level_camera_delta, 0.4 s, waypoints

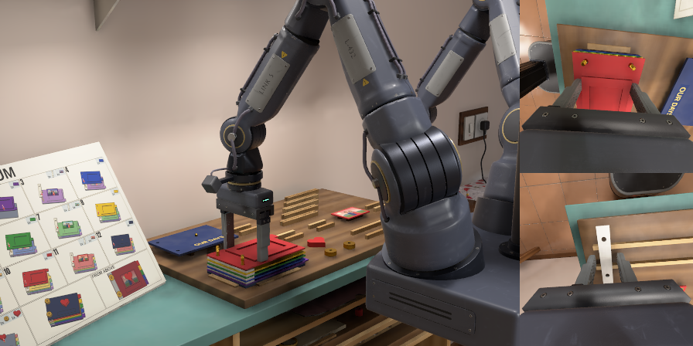R 367 477 1596, 0 100 0, -72 0 -69, 36. L -35 451 1246, 0 100 -1, -70 0 72, 83. Base. Camera 519, 0 24 97, 100 2 0

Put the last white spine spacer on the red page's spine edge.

R500502500500500500464 L500501499501500500490 B500500500
